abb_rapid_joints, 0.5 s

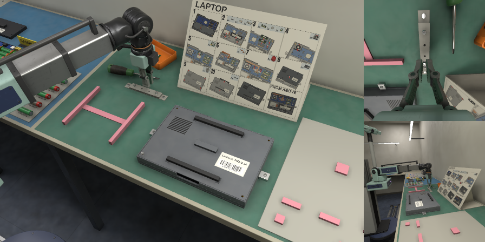R joints 26 93 106 106 0 -93 64, 652 -295 52, 0 0 -100, 100 0 0, 7. Torso joints 577. Base. Camera -59 -847 820, 58 35 -74, 46 -88 -6
MoveAbsJ [26.2,93.2,105.6,105.6,0.2,-93.1,63.8], vmax, fine, tool0;
g_MoveTo 7.5;
Set_torso [576.6];
Set_base [0.0,0.0,0.0];

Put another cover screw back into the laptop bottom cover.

MoveAbsJ [36.7,95.1,107.3,107.3,-0.1,-95.2,19.8], vmax, fine, tool0;
g_MoveTo 0.0;
Set_base [0.0,-0.2,0.0];
